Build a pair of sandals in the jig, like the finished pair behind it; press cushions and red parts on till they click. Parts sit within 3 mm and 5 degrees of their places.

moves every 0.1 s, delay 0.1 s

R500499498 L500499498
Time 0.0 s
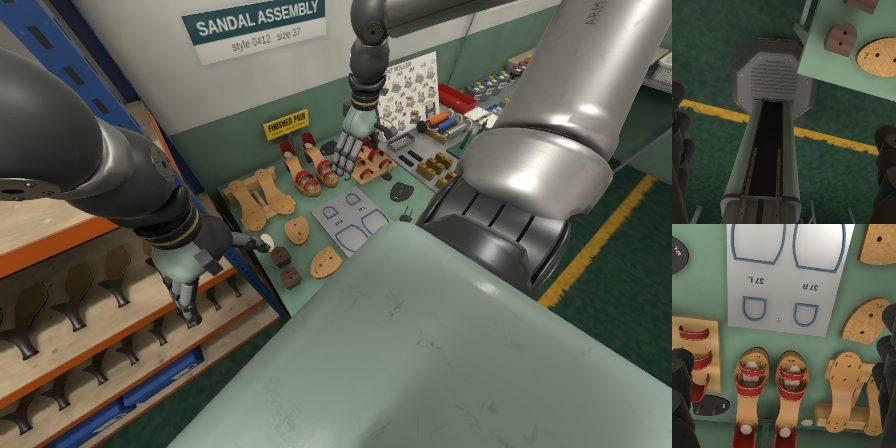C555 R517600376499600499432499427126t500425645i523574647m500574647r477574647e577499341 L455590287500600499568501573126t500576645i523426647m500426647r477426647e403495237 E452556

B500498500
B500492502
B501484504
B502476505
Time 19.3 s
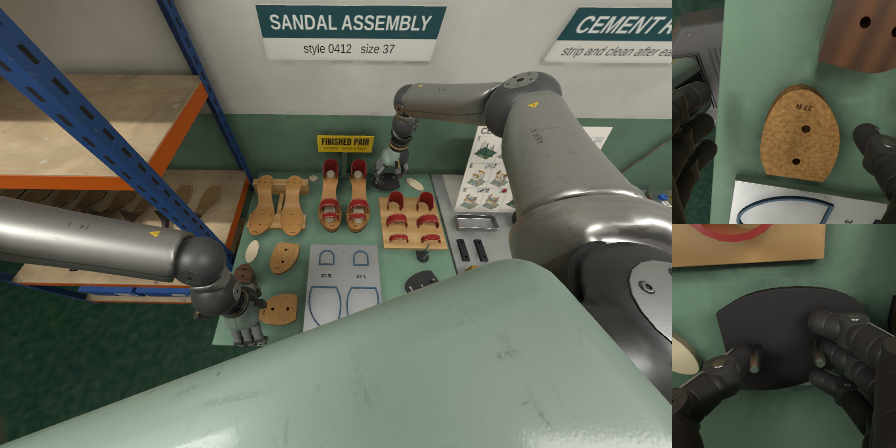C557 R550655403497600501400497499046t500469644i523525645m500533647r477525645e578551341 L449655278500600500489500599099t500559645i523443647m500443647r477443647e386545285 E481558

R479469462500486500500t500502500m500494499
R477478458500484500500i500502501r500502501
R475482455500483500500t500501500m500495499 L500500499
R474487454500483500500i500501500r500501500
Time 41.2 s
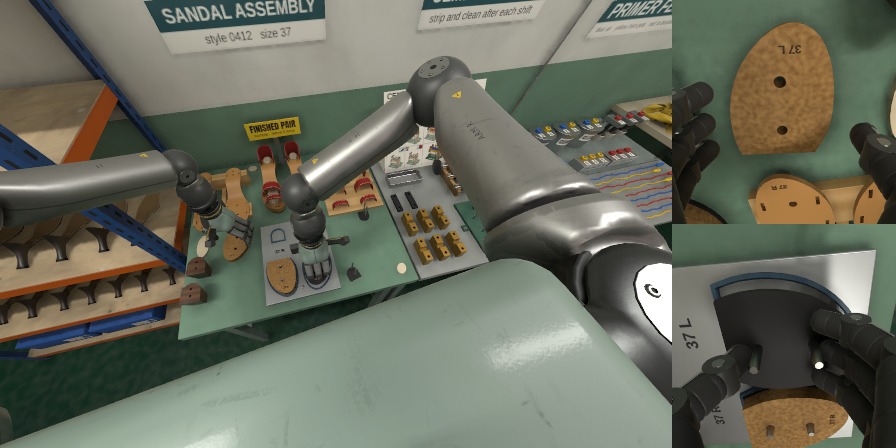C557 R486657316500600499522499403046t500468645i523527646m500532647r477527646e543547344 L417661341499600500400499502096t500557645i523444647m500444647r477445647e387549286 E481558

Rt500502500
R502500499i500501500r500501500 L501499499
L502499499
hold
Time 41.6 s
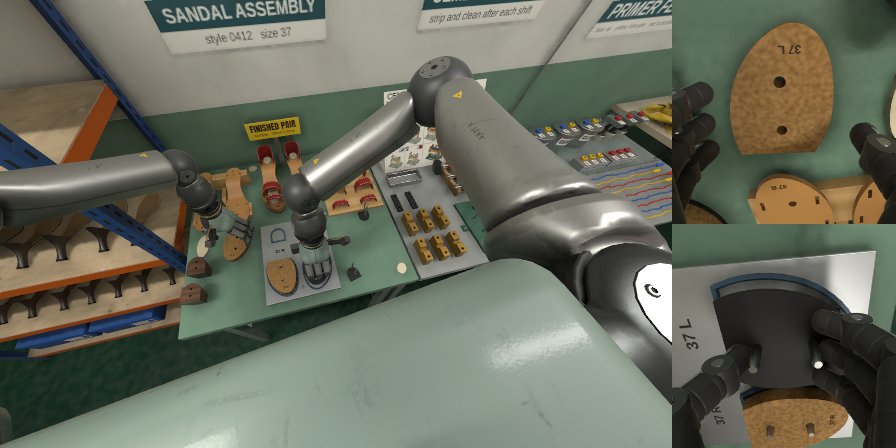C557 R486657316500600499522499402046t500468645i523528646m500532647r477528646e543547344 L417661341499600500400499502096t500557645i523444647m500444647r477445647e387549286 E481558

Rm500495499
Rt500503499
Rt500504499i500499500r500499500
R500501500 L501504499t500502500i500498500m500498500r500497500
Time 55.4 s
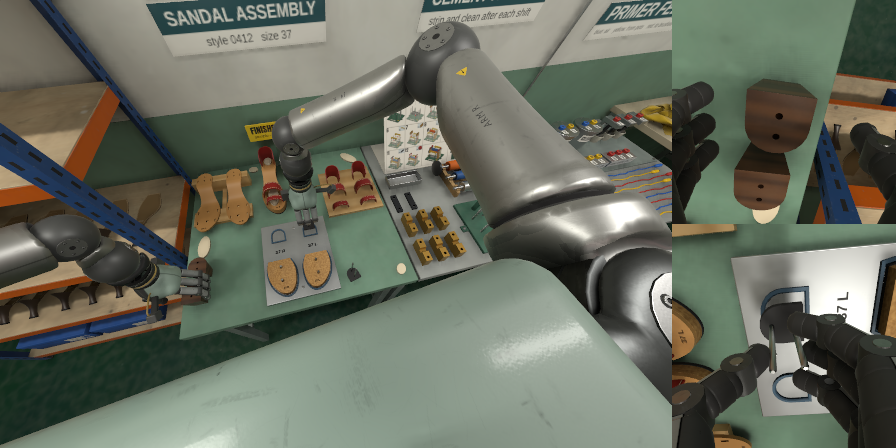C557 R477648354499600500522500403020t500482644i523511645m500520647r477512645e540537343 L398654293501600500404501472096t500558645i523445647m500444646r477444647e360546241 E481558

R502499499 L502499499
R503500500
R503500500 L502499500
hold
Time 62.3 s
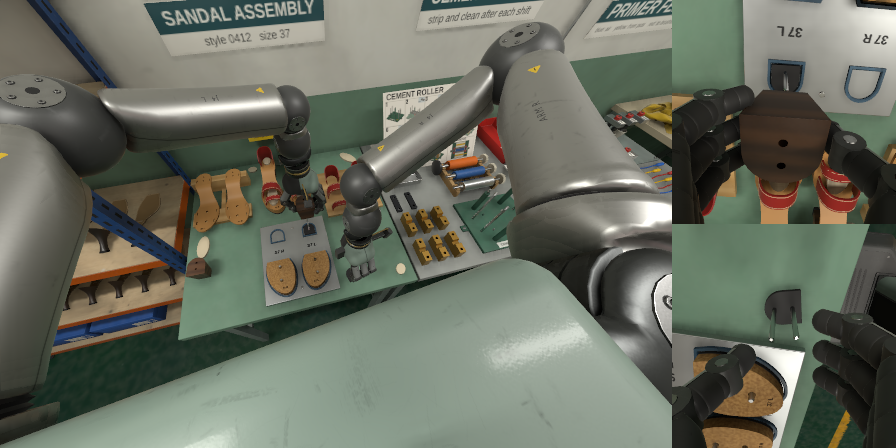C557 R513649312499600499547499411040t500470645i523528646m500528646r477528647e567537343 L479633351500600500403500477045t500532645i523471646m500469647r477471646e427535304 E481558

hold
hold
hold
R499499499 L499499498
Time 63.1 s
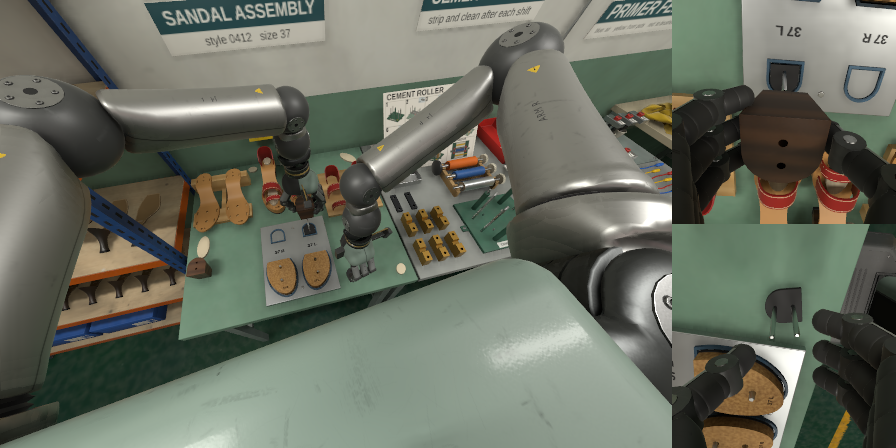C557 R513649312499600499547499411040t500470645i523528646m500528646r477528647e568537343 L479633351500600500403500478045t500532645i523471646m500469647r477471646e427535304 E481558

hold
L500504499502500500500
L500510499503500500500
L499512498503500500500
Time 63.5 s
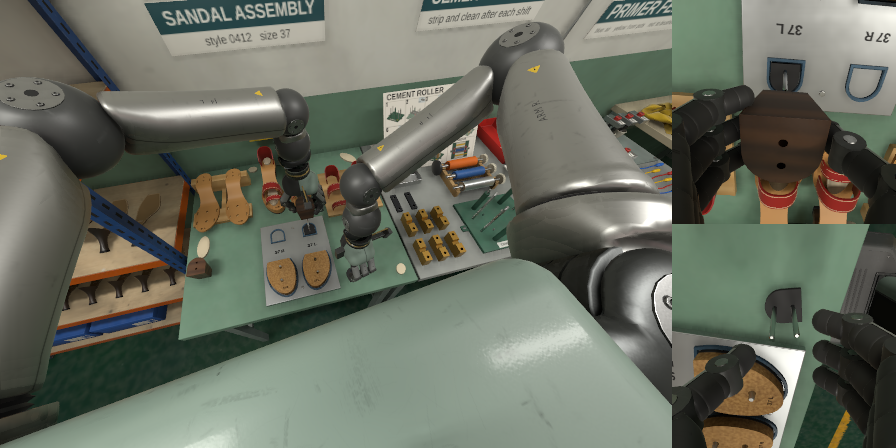C557 R513649312499600499547499411040t500470645i523528646m500528646r477528647e568537343 L479635351500600502403500478045t500532645i523471646m500469647r477471646e427536304 E481558

L498510499
L498508499
L499506499
L500504499
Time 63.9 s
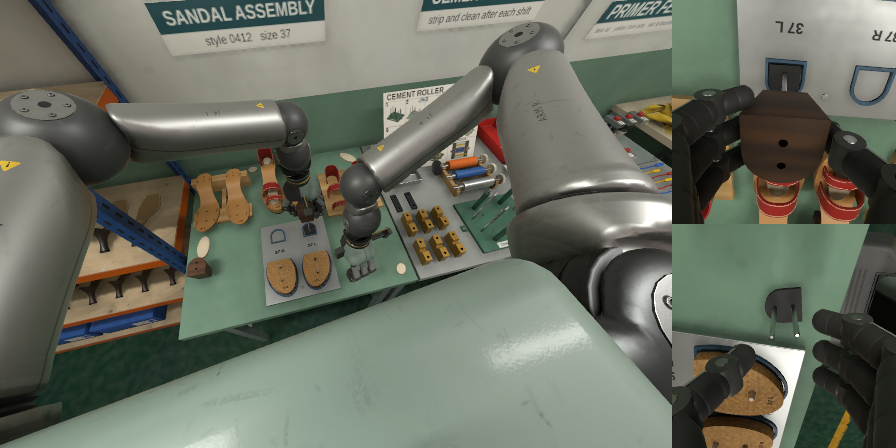C557 R513649312499600499547499411040t500470645i523528646m500528646r477528647e568537343 L479639351500600504403501478045t500532645i523471646m500469647r477471646e426539304 E481558

L500504498
L499505498
L499505498
L499503499
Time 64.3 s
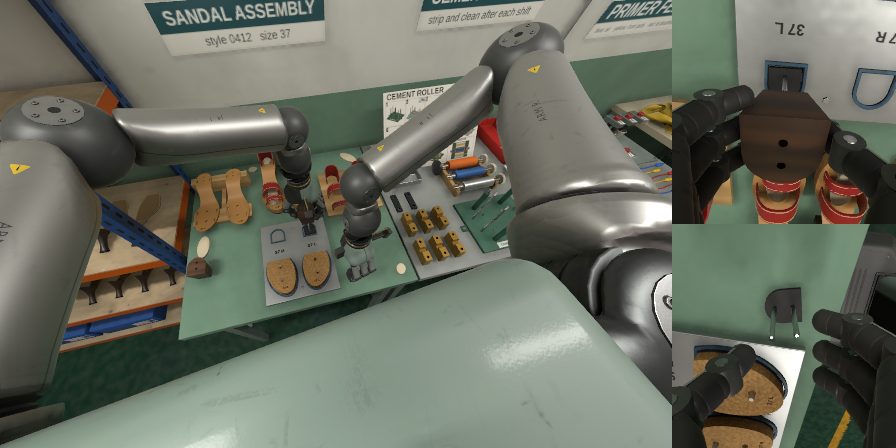C557 R513649312499600499547499411040t500470645i523528646m500528646r477528647e568537343 L479642351500600504403501478045t500532645i523471646m500469647r477471646e426540305 E481558

hold
hold
hold
R501506499 L500508498
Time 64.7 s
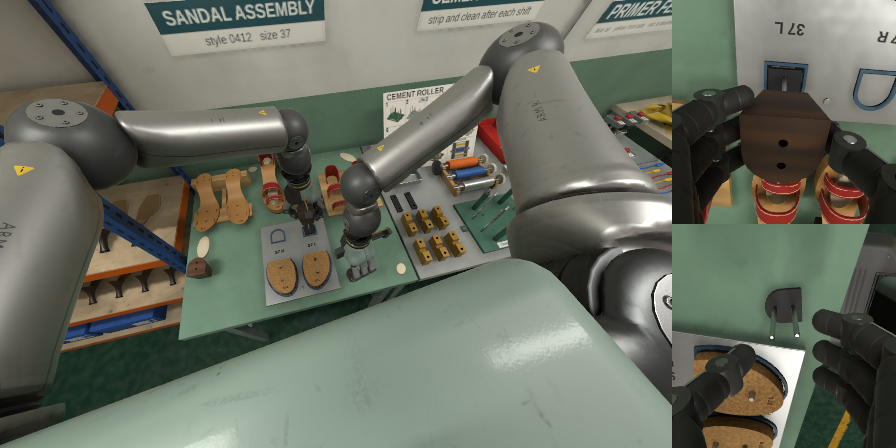C557 R513649312499600499547499411040t500470645i523528646m500528646r477528647e568537343 L479643352500600504403501478045t500532645i523471646m500469647r477471646e427541305 E481558

R503513499501501499500 L499517498
R502516500 L499521499
R501516499 L499521499
R500513499 L500520498e506512501
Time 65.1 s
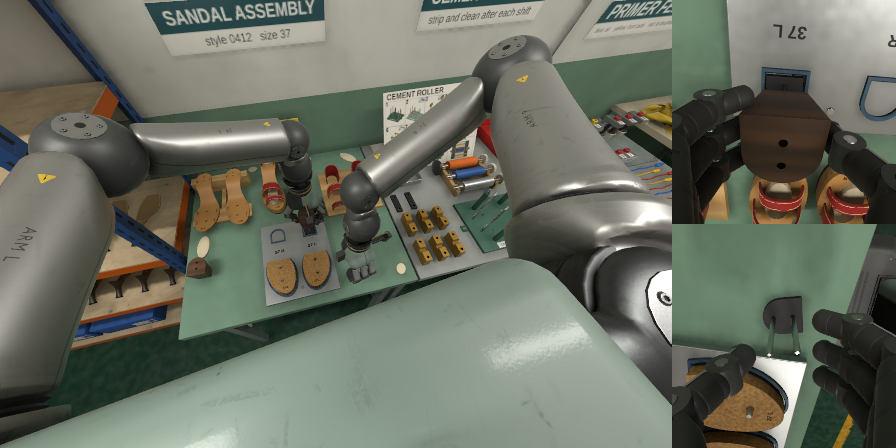C557 R514654313500600499546499411040t500470645i523528646m500528646r477528647e567541343 L479650352500600504403501478045t500532645i523471646m500469647r477471646e427545305 E481558

R500510498e502513501 L499517498e505509501
Re504511500 L499511498
L499507498
hold
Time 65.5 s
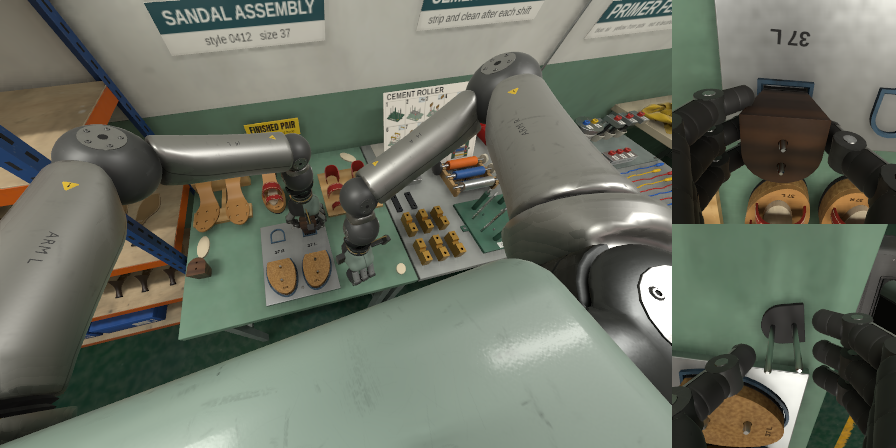C557 R514658313500600499546499411040t500470645i523528646m500528646r477528647e567546343 L479657351500600504403501478045t500532645i523471646m500469647r477471646e429549305 E481558

hold
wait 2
L500499499
R499500499t500504499i500497500m500497500r500497500 Lt500495499i500502500m500504499r500502500
R499501499t500508499i500493500m500493500r500493500 Lt500499500i500501500m500501500r500501500
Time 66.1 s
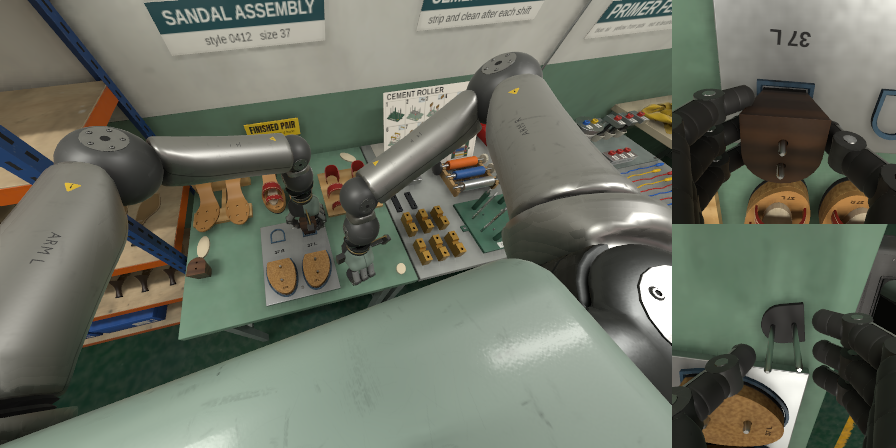C557 R514658313500600499546499411040t500470645i523528646m500528646r477528647e568546344 L479657351500600504403501478045t500532645i523471646m500469647r477471646e429550305 E481558

Rt500511500i500490500m500490500r500490500 Lt500501500i500499500m500499500r500499500
R500500498t500502500i500499500m500500501r500499500 Lm500499500r500499500
Rt500504499i500498500m500498500r500498500 Lt500501500i500498500m500499500r500498500
Rt500501500i500499500m500499500r500499500 Lt500501500m500498500
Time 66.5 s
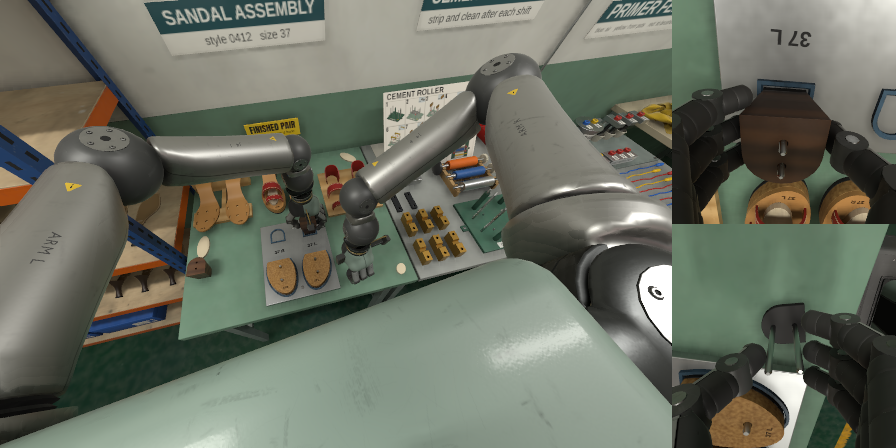C557 R514658313500600499546499411026t500478645i523522647m500522647r477522647e567546344 L479657351500600504403501478048t500534645i523470647m500467647r477470646e429550305 E481558

Rt500505500i500495500m500494500r500495500 Lt500505500i500494500m500495500r500495500
Ri500495500r500495500 Lt500509500i500491500m500492500r500491500
Rt500501500i500499500m500499500r500499500 L499493499t500510500i500489500m500491500r500489500
Rt500503498i500500499m500498498r500500499 L499482499r500491500
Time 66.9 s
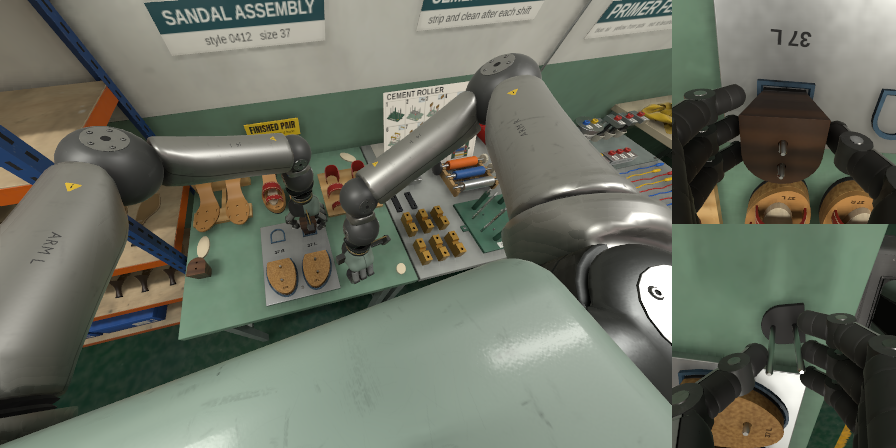C557 R514658313500600499546499411022t500480645i523518647m500520647r477518647e567546344 L479657351500600504403501478059t500539645i523464647m500462647r477464646e429550305 E481558

R499498499t500506497i500499499m500497498r500499499 L495475500501504500500
R499497499t500507497i500498499m500496498r500498499 L488475502503511501500
R498493499t500507498i500497499m500494498r500497499 L478479506504519502500
R496487500t500505499 L469484509505528504500
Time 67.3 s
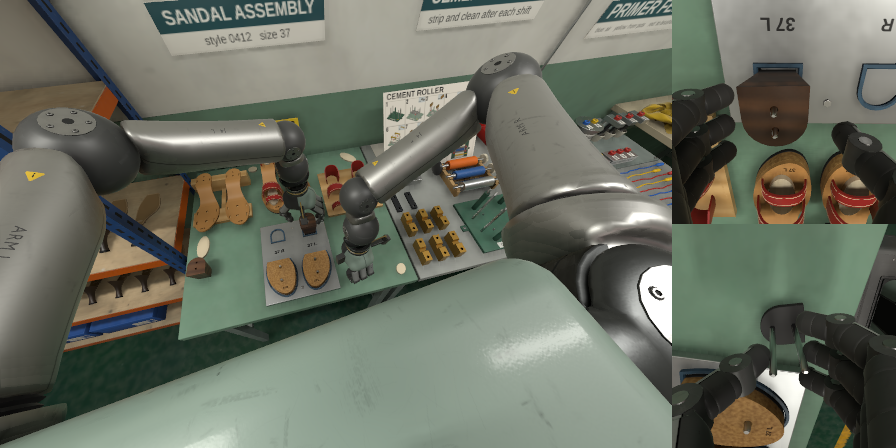C557 R514657313500600499546499411021t500482644i523517646m500521647r477517646e567546344 L476647353500600507401501489069t500544645i523458647m500457647r477458646e425544305 E481558

R491484503500501500500m500493498 L464490511506532505500e481480493
R486483506500502500500i500499500m500492498 L462494512506534506500e483482493
R481483509500502500500r500499500 L461495512506534507500e483483492
R475484511500502500500t500505498 L462497511506534508500e484486492
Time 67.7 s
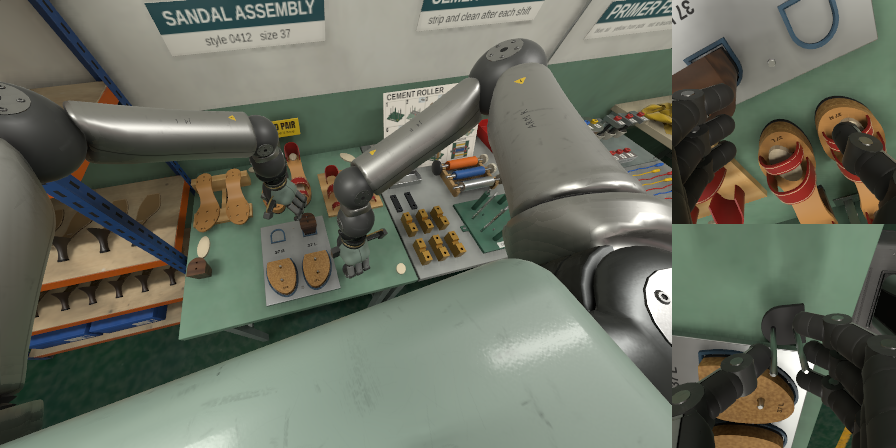C557 R510651315500600499544499410021t500482644i523515645m500521647r477515645e566542344 L460644358497599516407492536069t500544645i523458647m500457647r477457646e417535302 E481558

R472486512500503500500 L463498511506533509500e483492492
R470488514500503500500 L463498510505533509500e480500492
R469491515500504500500 L463498510505532510500e475506490
R468493516500504500500 L463500511505532511500e473513489
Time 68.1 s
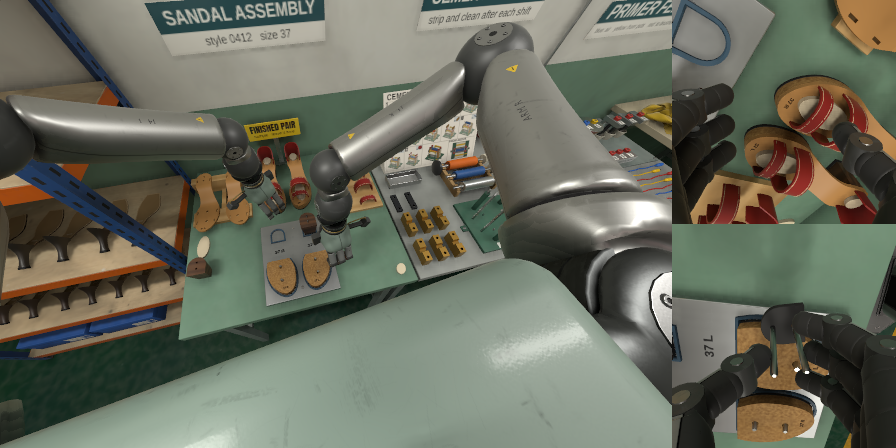C557 R498646321500600499540499408020t500483644i523515645m500521647r477515645e558537344 L444643364495597526437477574069t500544645i523458647m500457647r477457646e409531298 E481558

R469494515500503500500 L464501511505532512500e473516488
R469494515501503500500 L464501510504531513500e476515488
R469495516501504500500 L464500510504531514500e479514489
R469496516500504501500 L464501511504531514500e481512489
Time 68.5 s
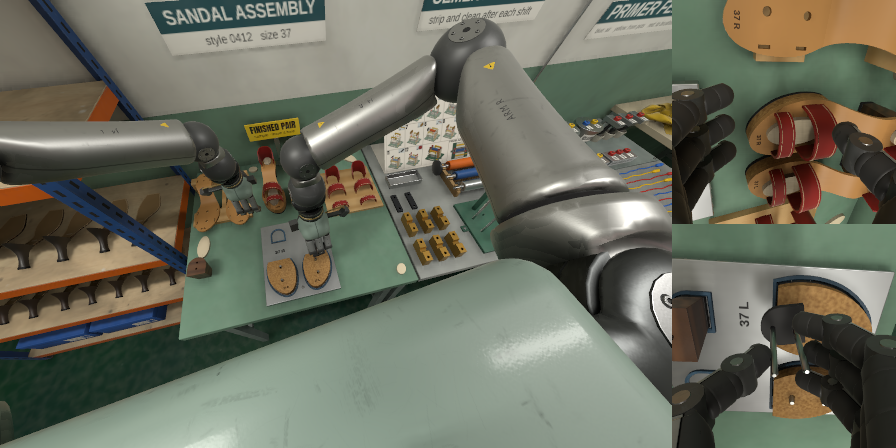C557 R484643328500600499535499406020t500483644i523515645m500521647r477515645e548536343 L429644370493593535483464592069t500544645i523458647m500457647r477457646e398536293 E481558

R469497515500503501500 L466501510504529514500e483510489
R469499515501503500500 L466502510504529515500e484511489
R469499515501503500500 L466502511503529516500e487510490
R470499516500503500500 L467503510503528516500e488513492
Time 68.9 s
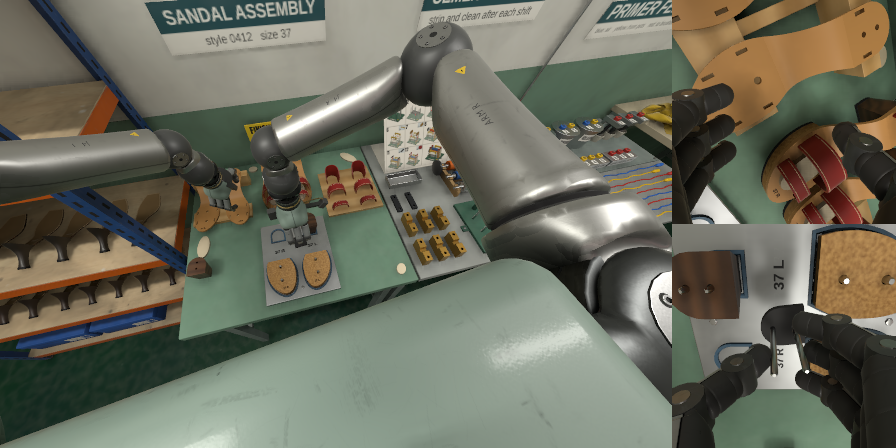C557 R471643335500600499530499405020t500483644i523515645m500521647r477515645e537537342 L413645375491589544531460586069t500544645i523458647m500457647r477457646e390540287 E481558

R470501516500504500500 L467503510503527517500e490512493
R471503515501504501500 L467503510503526517500e491511493
R474504513501503501500 L468504510503526518500e492512493
R478505512500502500500 L468504510502526518500e493513494
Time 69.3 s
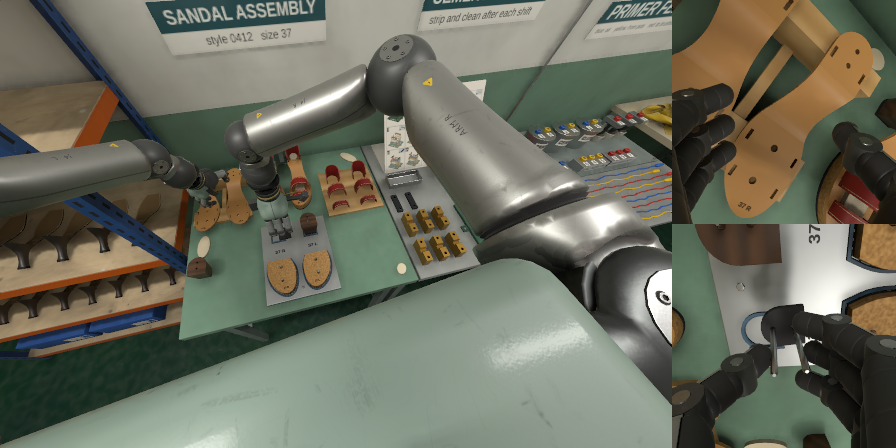C557 R457644343500600499525499403020t500483644i523515645m500521647r477515645e526539339 L399647381489585552571470564069t500544645i523458647m500457647r477457646e385544283 E481558

R483507509500502500500 L470505509502525518500
R486507508 L470507509502524518500
R492506504501501501500e490506496 L475508508502520516500e497521496
Re494504497 L482509506502515513500e497522496
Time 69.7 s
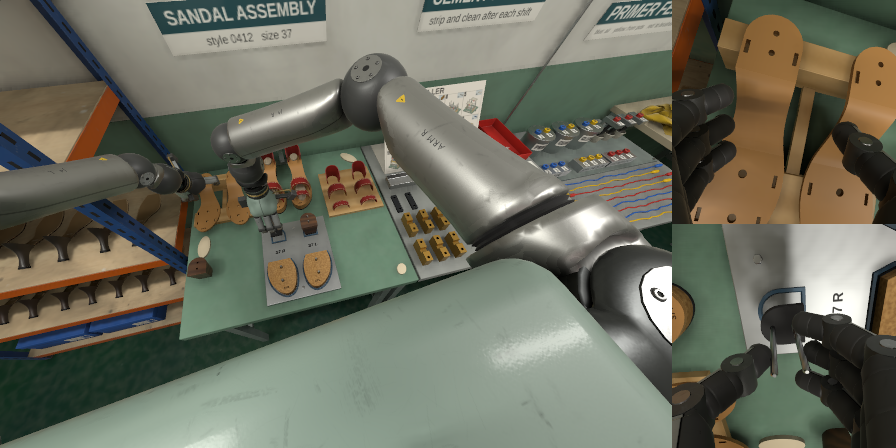C557 R450647347500600499523499403020t500483644i523515645m500521647r477514645e517543335 L386650386487580559594490533069t500544645i523458647m500457647r477457646e383547281 E481558

L488509502501509508500e502514501
Le504506504
hold
hold
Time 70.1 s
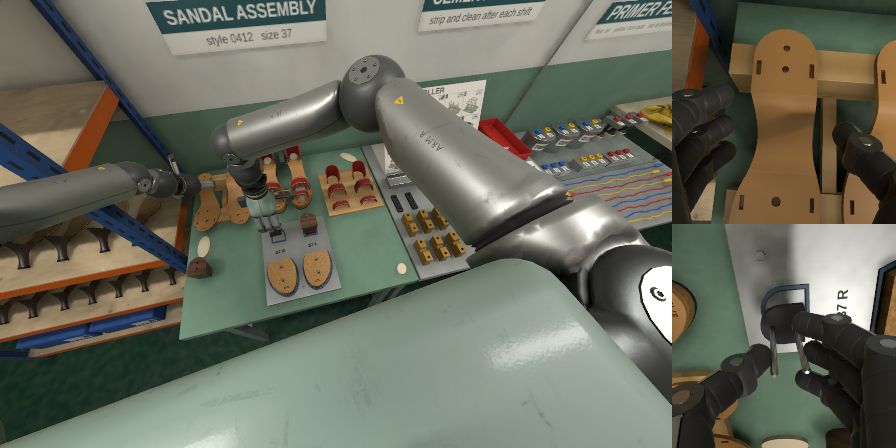C557 R449648347500600499522499403020t500483644i523515645m500521647r477514645e516543335 L381653388487577562598499522069t500544645i523458647m500457647r477457646e382553280 E481558

hold
hold
Rt500504499m500491497
R502499499
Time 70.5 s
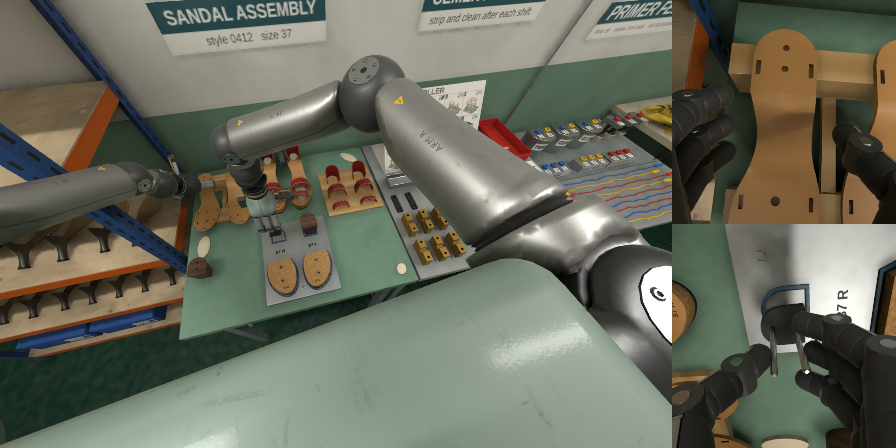C557 R449648347500600499522499403020t500483644i523515645m500521647r477514645e516543335 L381653387487577562598499522069t500544645i523458647m500457647r477457646e382553280 E481558

hold
L502498499
hold
hold
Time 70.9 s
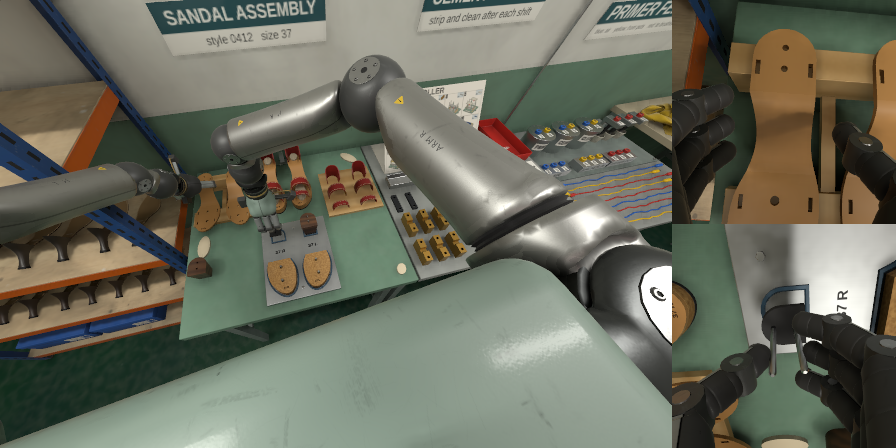C557 R449648347500600499522499403021t500482644i523515645m500521646r477514645e516543335 L381653387487577562598499522069t500544645i523458647m500457647r477457646e381553280 E481558

R502504500498500499500 L502507499500500501500
R503509500496500499500 L503514499
R503512500496500499500 L503518499
R503512500 L502516500
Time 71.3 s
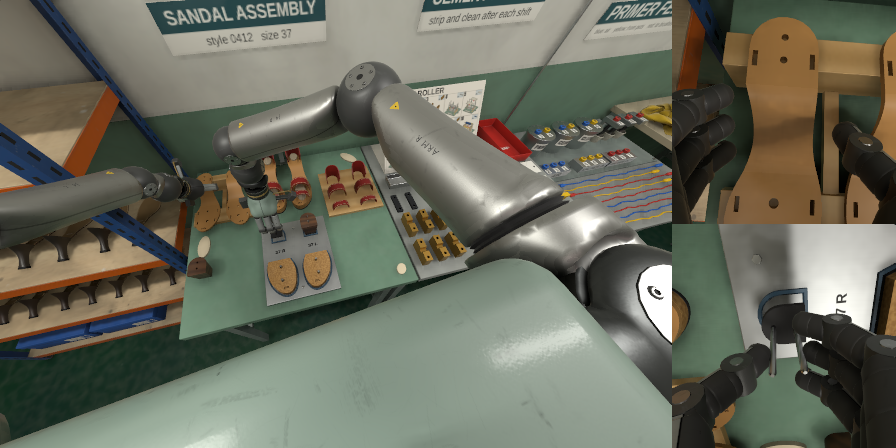C557 R450650347501600496522496403021t500482644i523515645m500521646r477514645e515545334 L382657387486577562598499522069t500544645i523458647m500457647r477457646e383555280 E481558

R502509499 L502514499
R502506499500500500500 L501509499
R502504499 L502505498
R502503499
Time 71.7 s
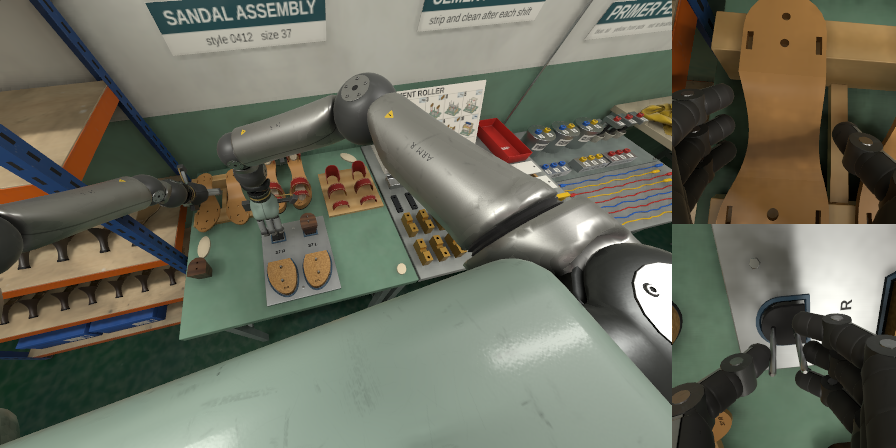C557 R450655347501600494522494403021t500482644i523515645m500520646r477515645e514548334 L382663387486577562598499522069t500544645i523458647m500457647r477457646e385560282 E481558

R501502499
R501502499
hold
hold
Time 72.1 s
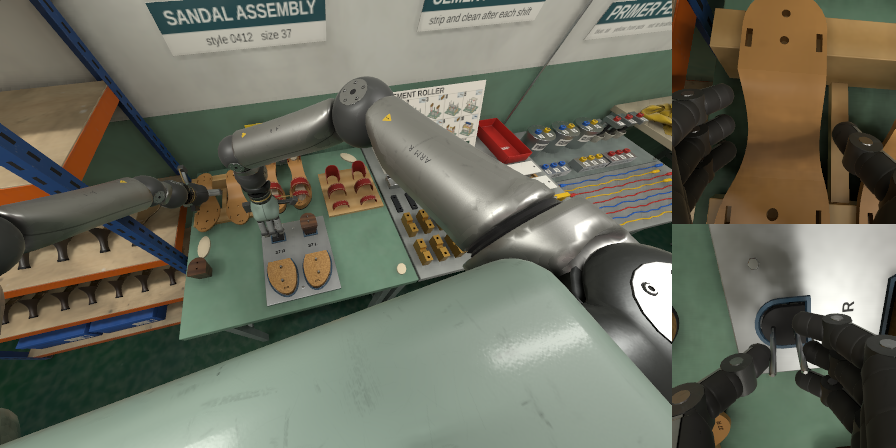C557 R450656347501600494522494403021t500482644i523515645m500521646r477514645e513549333 L382663387486577562598499522069t500544645i523458647m500457647r477457646e385560282 E481558

hold
Rt500503499m500496499 Lt500496500i500504500m500503500r500504500
R502498499t500501500m500499500 L501499499t500493500i500507500m500507500r500507500
Rt500499500i500501500m500501500r500501500 Lt500490500i500510500m500510500r500510500
Lt500493500i500506500m500507500r500506500
Rt500498500i500502500m500501500r500502500 L502499499i500502500m500502500r500502500
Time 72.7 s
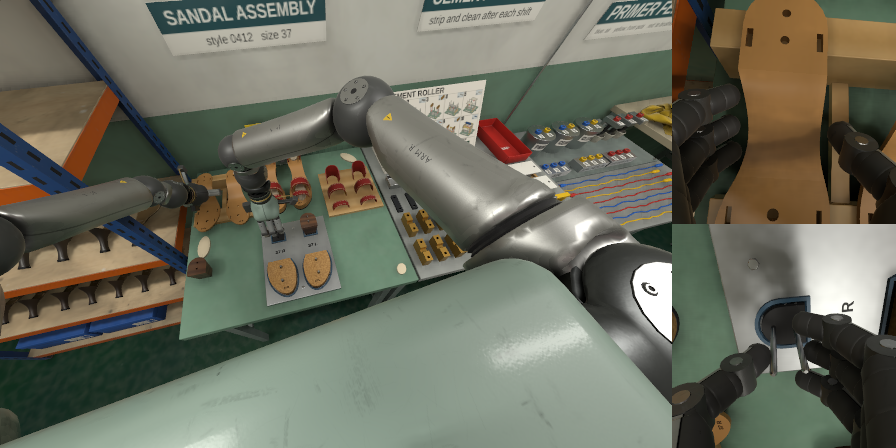C557 R450656347501600494522494403022t500482644i523515645m500522647r477515645e513549333 L382663387486577562598499522059t500539645i523463647m500463647r477463646e385560282 E481558

R501498499i500502500r500502500 Lt500489498i500505499m500505499r500506499
R501490499t500494500i500506500m500505500r500506500 Lt500483497i500509499m500508499r500509499
R502482499t500491500i500510501m500508500r500510501 Lt500484496m500508498
R506479498500503500500i500510501m500506500r500510501 Lt500484496i500511498m500507498r500512498
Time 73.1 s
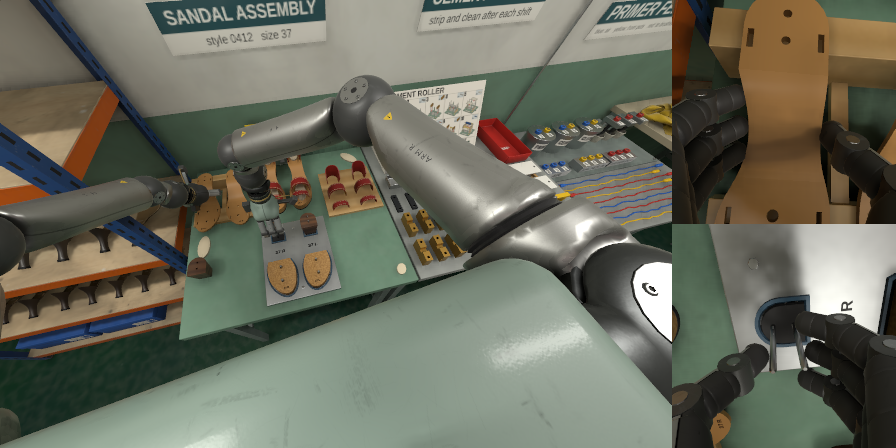C557 R450654347501600494522494403026t500479644i523517645m500523647r477517645e514548334 L382663387486577562598499522047t500533645i523467646m500468646r477466646e385560282 E481558

R512480496500506500500t500494500 L501498499i500511498m500507499
R522483494500511500500m500499500r500504501 L501497499
R531488491500516499500m500499500 L501494499
R538493488500519499500 L503486499
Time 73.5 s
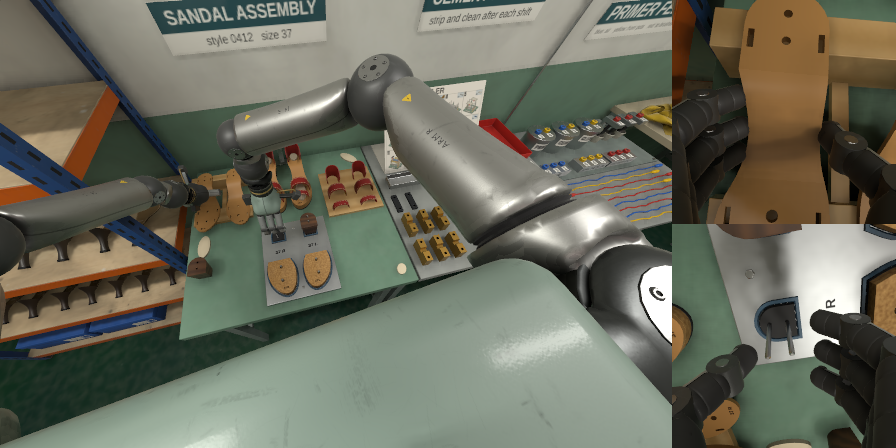C557 R455646346501600495513495401040t500471645i523527646m500529647r477526646e521543337 L382663387486577562598499522046t500533645i523467646m500469646r477467646e385560282 E481558

R543496486501522499500r500501500 L506477498
R544498486501523499500e541500511 L517472492
R545499486500524499500 L528471485
R545499486500524500500 L539475481
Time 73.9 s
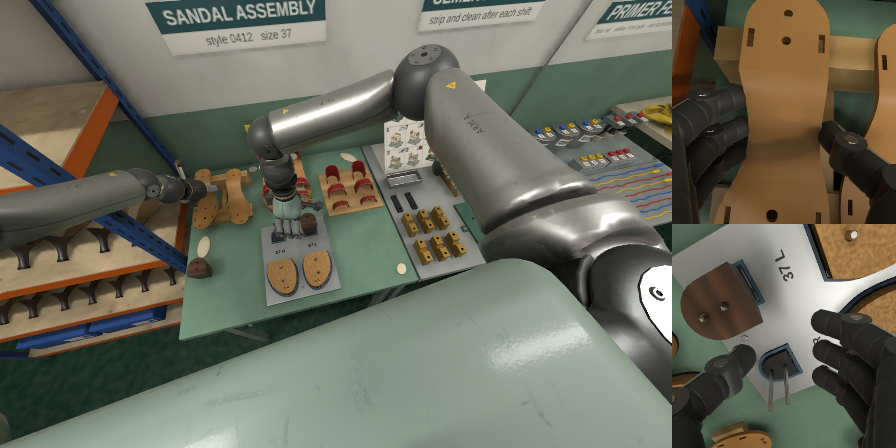C557 R472644341501600496482496402040t500471645i523527646m500528647r477528647e539543342 L385655386486577562598500522045t500533645i523467646m500469646r477467646e382554279 E481558

R544500486501524500500e540499503 L544480479
R545502487500524499500e537493501 L548484478
R544502487500523499500e537497499 L547488478
R544503486500523499500e539504497 L547492477
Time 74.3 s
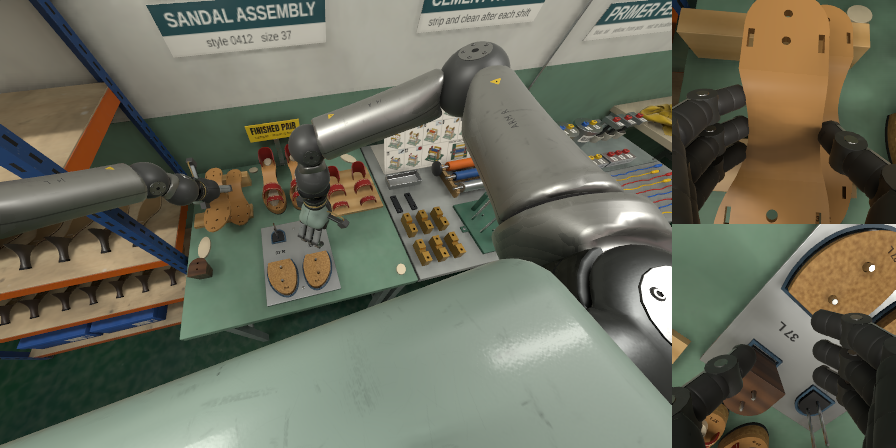C557 R490645335500600496448497415040t500471645i523527646m500528647r477528647e557542344 L402647377486577562598500522045t500533645i523467646m500469646r477467646e379547278 E481558

R543502487500524499500e541504496 L548490478
R544503486500524499500e541506493 L548494476
R544504486501523500500e541505490 L549494477
R544505486500523500500 L549498476
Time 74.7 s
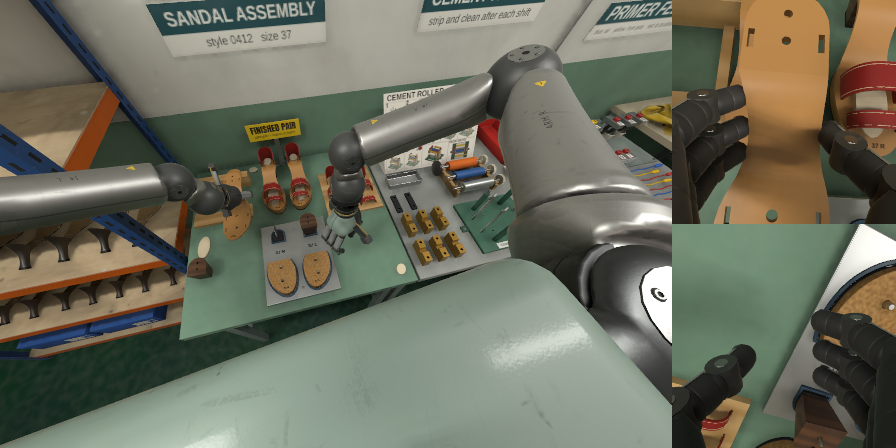C557 R509646330499600497421498438040t500471645i523527646m500528647r477528647e575543342 L423643367486577562598500522045t500533645i523467646m500469646r477467646e382545281 E481558

R543503487500523500500 L548496477
R544506486500524499500 L548499476
R543506486501523499500 L548498477
R542507486500523499500 L548500476500500500500e536507525
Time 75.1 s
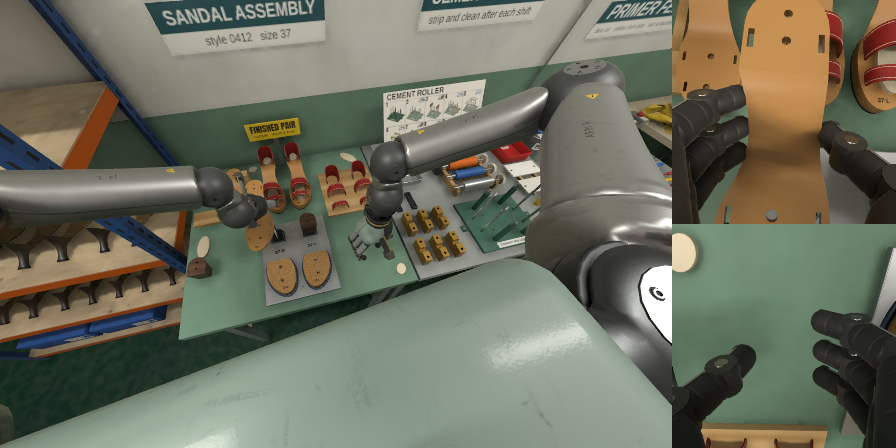C557 R528648324498600497405498469040t500471645i523527646m500528647r477528647e594546335 L443642357486577562598500522045t500533645i523467646m500469646r477467646e391547289 E481558

R542508486500523500500 L548501476e542508524
R539509487500521500500 L548502476e546508524
R535511488500519499500 L549504476e556499525
R527514491500515499500 L547506477500500500500e566486521
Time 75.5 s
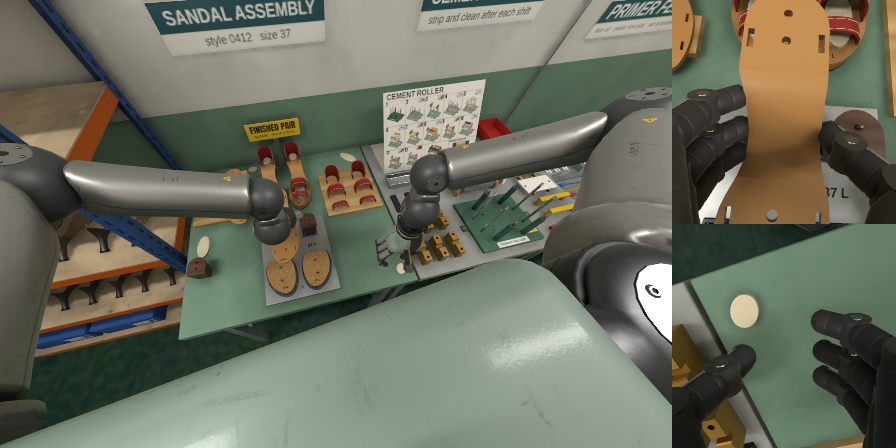C557 R545652319498600498400498503040t500471645i523527646m500528647r477528647e613549322 L464643347486577562598500522045t500533645i523467646m500469646r477467646e408550299 E481558

R519516493500510500500 L542509479e567483517
R509516496501505500500 L530512483e549495510
R502516498 L518513488e528506504
R497509499 L508509494e512508502
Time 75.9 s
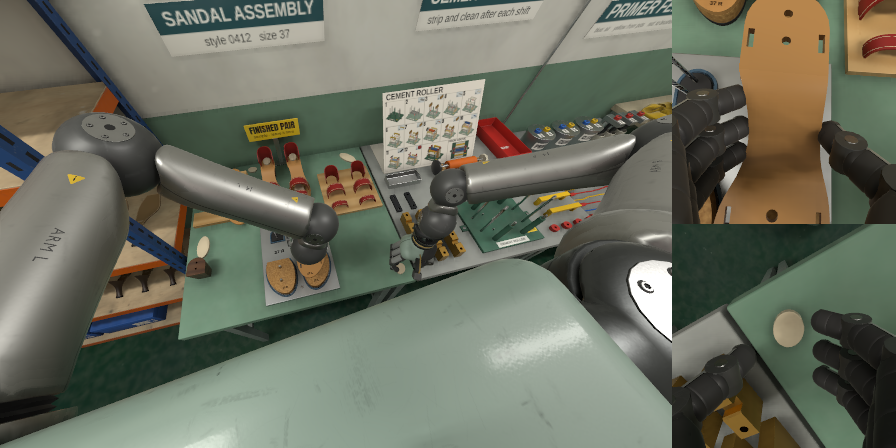C557 R554659316498600499402498519040t500471645i523527646m500528647r477528647e619552315 L480647338486577562598500522045t500533645i523467646m500469646r477467646e433546306 E481558

R497502499
hold
hold
hold
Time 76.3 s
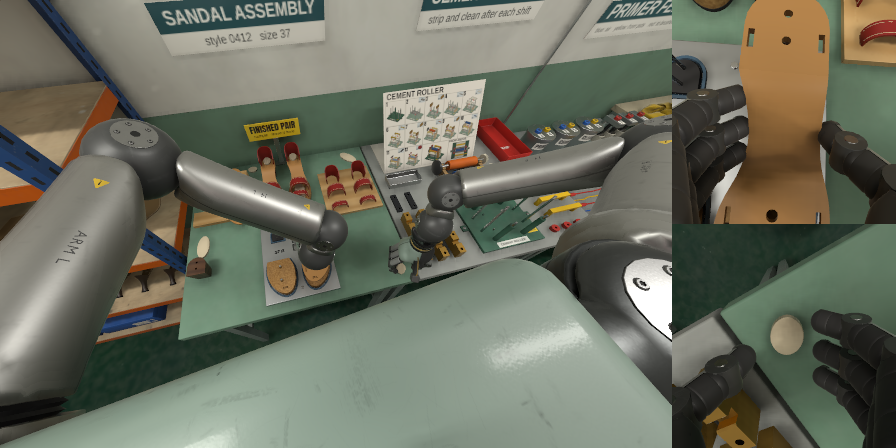C557 R554661316498600499402498519040t500471645i523527646m500528647r477528647e619553315 L483649337486577562598500522045t500533645i523467646m500469646r477467646e437548306 E481558

hold
hold
R498499499 L498499499
R498499499
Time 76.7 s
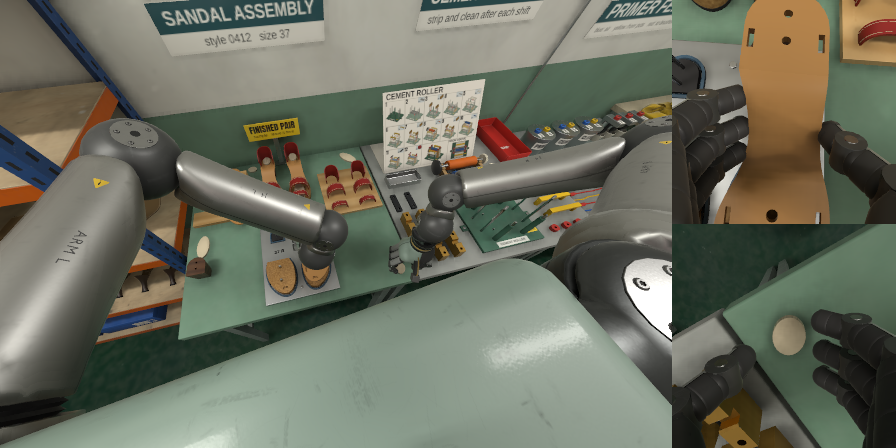C557 R554661316498600499402498519040t500471645i523527646m500528647r477528647e619553316 L483649337486577562598500522045t500533645i523467646m500469646r477467646e437548307 E481558

L499499498
L499499498
hold
R499502500500503500500 L499502498
R498507503500508500500 L499506498501499500500
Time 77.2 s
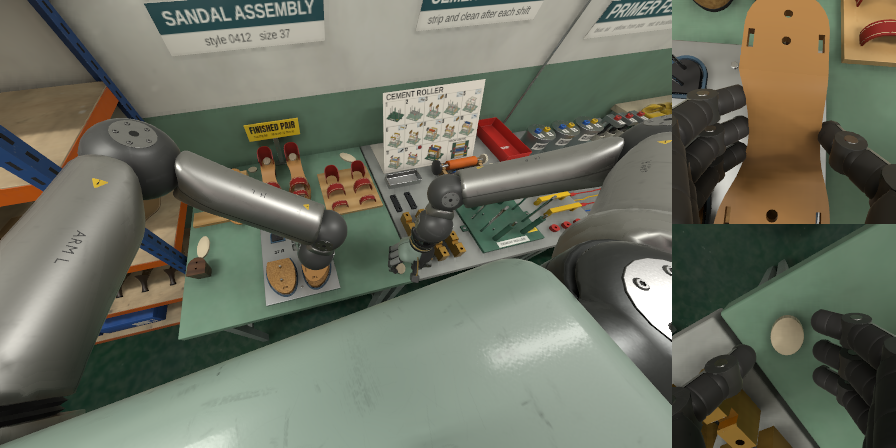C557 R553661316498600499402498519040t500471645i523527646m500528647r477528647e619553316 L483649337486577562598500522045t500533645i523467646m500469646r477467646e437548306 E481558

R498512503500509500500 L499509498
R499515502500505500500 L499510499500499501500
R500515500 L499509498
R500512499 L500507498
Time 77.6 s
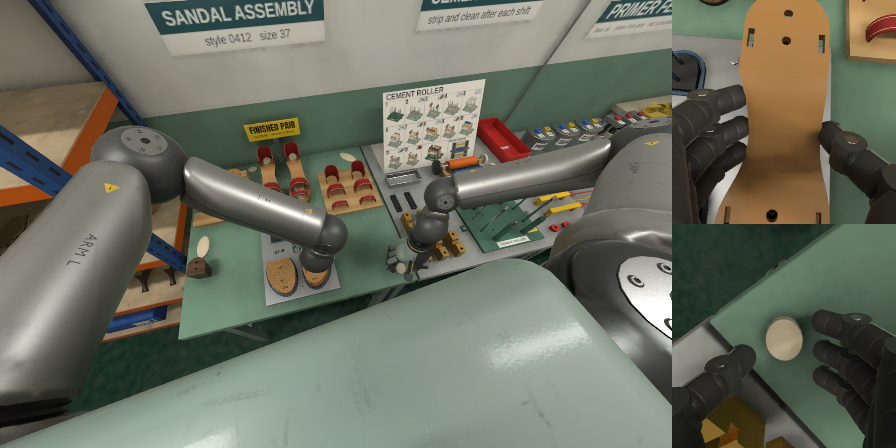C557 R553666318498600499404498529040t500471645i523527646m500528647r477528647e617555317 L483653337485577562597500523045t500533645i523467646m500469646r477467646e438551306 E481558

R499507498 L499504498
L499504498
L499504499
Rt500500501 L500504499
